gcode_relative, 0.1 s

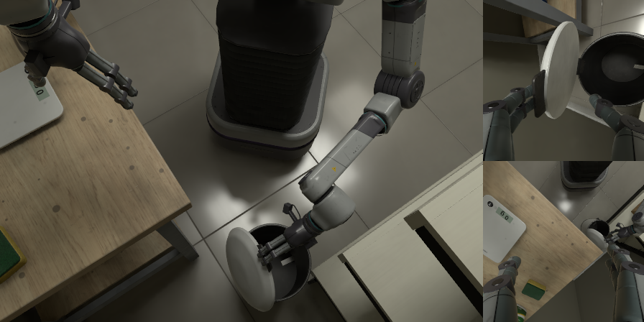R 611 -240 1118, 0 0 -100, 0 100 0, 126, tips 0 -75 146, 12 74 147, -12 74 147. L 721 128 575, 45 -46 -76, -46 61 -64, 78, tips 0 48 146, 12 -47 147, -12 -47 147. Camera 879 70 1654, -35 -7 -94, -20 98 0

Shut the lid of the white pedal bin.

T1 G91 G1 X-0.1 Y0.4 Z0.1
T2 G91 G1 X-9.5 Y12.0 Z-3.7 A0.0 B0.0 C0.0 S78.4
